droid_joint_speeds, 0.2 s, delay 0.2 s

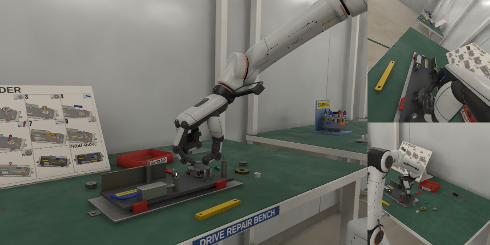R joints -37 13 108 32 50 -95, 427 437 56, -1 2 -100, 1 100 2, 9, tips 25 44 156, 25 85 158, 9 64 90, -14 61 79, -31 59 72. Torso joints 367. Camera -282 726 259, 94 -33 -12, -33 -94 0

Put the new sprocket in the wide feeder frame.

[0.00, 0.05, 0.04, 0.09, -0.07, -0.07, 1.00, 0.000, 0.000, 0.000, 0.000, 0.000, 0.000, 0.000, 0.000, 0.000, 0.000, 0.000, 0.000, 0.000, 0.000, 0.000, 0.000]
